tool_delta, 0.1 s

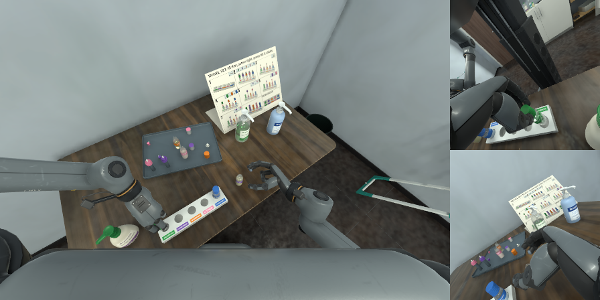R 98 589 268, -91 40 8, 9 0 100, 55, tips 16 11 123, 27 82 125, 6 82 124, -13 40 67. L -226 600 115, 0 100 -2, -77 1 64, 15, tips 17 -30 123, 25 -62 124, 6 -62 124, -14 -43 56. Base. Head 0 57. Camera 727, 0 84 55, 100 0 0

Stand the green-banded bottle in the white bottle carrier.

R500500500500500500501t500500500i500500500m500500500r500500500 L499502510501498500485t501483495i499508498m500510495r500500500 B500500500
